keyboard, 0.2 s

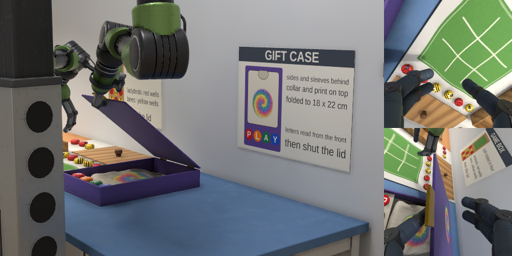R -229 174 1682, -3 47 88, 51 -75 42, 42, tips 0 -31 145, 12 29 147, -12 29 147. L -420 297 1902, 2 99 12, -95 -2 30, 43, tips 0 30 145, 12 -30 147, -12 -29 147. Base. Camera 454, 0 16 99, 100 0 0

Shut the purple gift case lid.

R> a12 f20 s10 i1 l1 x1 thumb 0 1 -1
